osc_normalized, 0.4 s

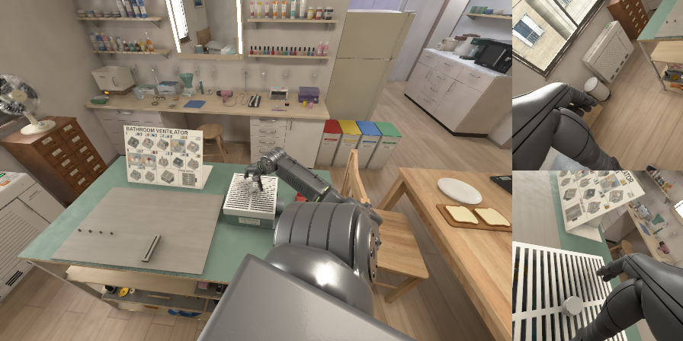R 362 -574 179, -1 -1 -100, 92 -38 0, 81, tips 13 -10 103, 20 89 104, 6 89 105, -8 33 56, -18 33 50. L 384 415 421, 0 0 -100, -100 0 0, 81, tips 13 10 103, 18 -89 104, 3 -90 105, -11 -90 102, -24 -88 86. Base. Head -62 42. Camera 90 -74 757, 34 -66 -67, -89 -46 0

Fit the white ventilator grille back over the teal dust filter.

[-0.279, -0.313, 0.182, 0.006, -0.016, -0.385, -1.00, 0.000, 0.000, 0.000, 0.000, 0.000, 0.000, 0.000, 0.000, 0.000, 0.000, 0.000, 0.000, 0.000, 0.000, 0.000, 0.000, 0.000, 0.000, 0.000, 0.000, 0.000, -1.00, 0.000, 0.000, 0.000, 0.000, 0.000, 0.000, 0.000, 0.000, 0.000, 0.000, 0.000, 0.000, 0.000, 0.000, 0.000, 0.000, 0.000, 0.000, 0.000, 0.000]
